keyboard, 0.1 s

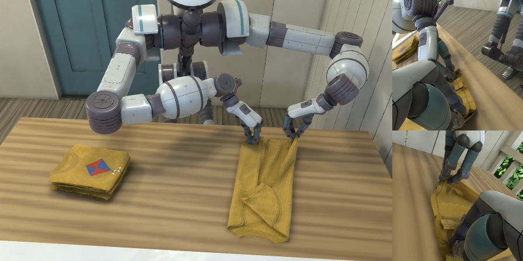R 222 923 1082, 14 99 -1, 70 -10 -71, 0, tips 19 54 152, 30 63 155, 6 62 152. L 383 871 1056, 0 100 0, 99 0 -16, 0, tips 19 -49 153, 30 -65 155, 6 -66 155. Base. Camera 944, 0 63 77, 100 0 0

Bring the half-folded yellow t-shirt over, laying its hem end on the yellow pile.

L> a6 f1 w2
